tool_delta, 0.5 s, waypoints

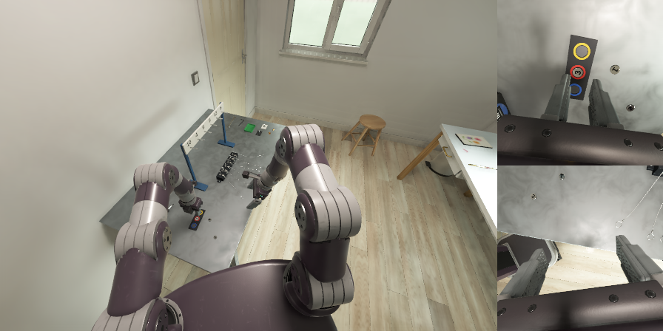R 9 733 455, -43 90 6, 2 -6 100, 94. L -273 862 444, 0 100 1, 97 1 -26, 28. Camera 1760, 0 75 66, 100 0 0

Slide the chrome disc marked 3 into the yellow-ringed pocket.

R501500500 L500500505500500500500
